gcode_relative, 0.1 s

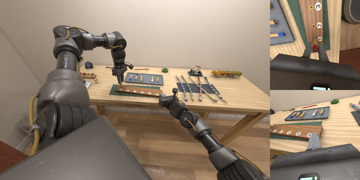R 593 353 33, 45 83 -33, 88 -47 0, 0. L 431 612 83, 0 0 -100, -94 -33 0, 23. Camera 103 64 535, 49 58 -65, 76 -64 0

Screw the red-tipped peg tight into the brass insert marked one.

T1 G91 G1 X0.0 Y0.1 Z0.0
T2 G91 G1 X-0.1 Y0.0 Z0.0 A0.0 B0.0 C12.2 S27.9
